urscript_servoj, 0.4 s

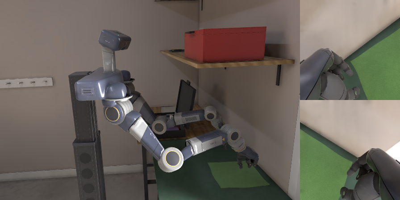R joints 23 53 -47 59 37 -61 16, 680 -159 108, -1 18 -98, 100 7 0, 15, tips 15 25 124, 15 67 126, 6 44 74, -10 40 66, -22 39 59. L joints -17 49 0 53 -10 -66 17, 681 48 108, 1 -1 -100, -100 1 -1, 15, tips 15 -26 125, 16 -68 126, 6 -44 74, -10 -41 66, -21 -39 60. Torso joints 619. Base. Camera 195 -1169 721, 3 97 -25, 100 -4 -4
servoj([0.3964, 0.9275, -0.8208, 1.0269, 0.6396, -1.0606, 0.2804]) # right
rq_move(215) # right
set_thumb([0.015, 0.025, 0.124]) # right
set_index([0.015, 0.067, 0.126]) # right
set_middle([0.006, 0.044, 0.074]) # right
set_ring([-0.010, 0.040, 0.066]) # right
set_little([-0.022, 0.039, 0.059]) # right
servoj([-0.2907, 0.8629, 0.0014, 0.9317, -0.1826, -1.1600, 0.3036]) # left
rq_move(216) # left
set_thumb([0.015, -0.026, 0.125]) # left
set_index([0.016, -0.068, 0.126]) # left
set_middle([0.006, -0.044, 0.074]) # left
set_ring([-0.010, -0.041, 0.066]) # left
set_little([-0.021, -0.039, 0.060]) # left
set_torso([0.619])
set_base([0.000, 0.000, 0.0000])

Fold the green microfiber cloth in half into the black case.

servoj([0.3987, 0.9439, -0.8197, 1.0384, 0.6460, -1.0832, 0.2876]) # right
set_thumb([0.015, 0.026, 0.124]) # right
set_little([-0.021, 0.039, 0.059]) # right
servoj([-0.2898, 0.8740, -0.0004, 0.9471, -0.1797, -1.1860, 0.2995]) # left
rq_move(215) # left
set_thumb([0.015, -0.025, 0.125]) # left
set_index([0.015, -0.068, 0.126]) # left
set_ring([-0.010, -0.041, 0.065]) # left
set_torso([0.577])
set_base([0.000, 0.000, -0.0005])
